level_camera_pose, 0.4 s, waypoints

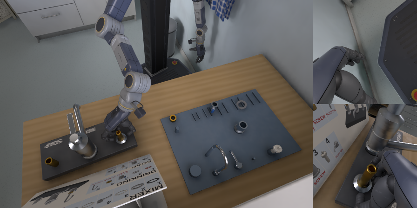R -138 656 231, 13 94 -32, -93 0 -37, 32, tips 16 14 109, 16 79 109, 6 44 74, -10 42 64, -22 40 58. L 303 1070 1080, -28 87 40, -50 -49 72, 96, tips 15 12 123, 21 -106 124, 4 -106 125, -13 -107 122, -28 -104 102. Base. Camera 1505, 0 86 50, 100 0 0
R465664308513594468407500463032t500500500i500500500m500500500r500500500l500500500 L576767520472587540450451572096t500500500i500500500m500500500r500500500l500500500 B500500500

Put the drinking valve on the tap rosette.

R465645308t500501500r500499502l501499502
